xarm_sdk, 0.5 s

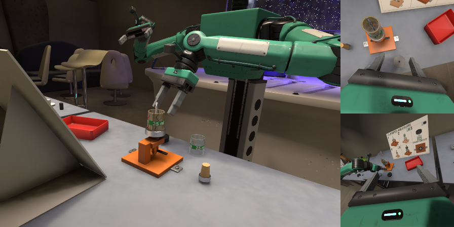R 537 -165 324, 69 63 -36, 57 -77 -28, 110. L 634 193 118, 51 -3 -86, -7 -100 0, 72. Camera 1006 665 275, -62 -74 -28, -78 63 6
right.set_servo_cartesian([537.1, -165.1, 324.3, -142.0, -63.1, 1.4])
right.set_gripper_position(850)
left.set_servo_cartesian([634.1, 192.5, 117.7, -179.8, -30.7, -4.1])
left.set_gripper_position(553)

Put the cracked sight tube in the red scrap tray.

right.set_servo_cartesian([537.3, -165.1, 324.0, -142.1, -63.1, 1.5])
left.set_servo_cartesian([688.6, 255.2, 160.2, -180.1, -31.9, 0.5])
